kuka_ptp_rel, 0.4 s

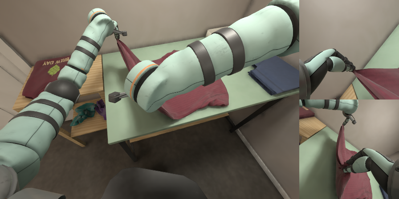R joints 121 30 -90 121 90 -98 149, 410 74 222, 15 8 -99, 98 10 15, 0, tips 11 34 106, 19 44 106, 6 47 107. L joints 67 33 -14 65 35 -76 51, 758 289 219, 36 7 -93, -91 -19 -37, 0, tips 10 -40 104, 18 -38 104, 3 -43 107. Torso joints 226. Base. Camera 150 14 539, 57 11 -81, 15 -99 -2

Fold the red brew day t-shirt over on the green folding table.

R: PTP_REL {A1 -1.13, A2 3.76, A3 -0.79, A4 2.19, A5 0.43, A6 -1.48, A7 1.82}
L: PTP_REL {A1 6.12, A2 -3.90, A3 -4.65, A4 -9.43, A5 -0.82, A6 5.86, A7 -2.02}
L: GRIP(0.3)
SET_base({forward -5.3, left 0.9, turn_left 3.52})
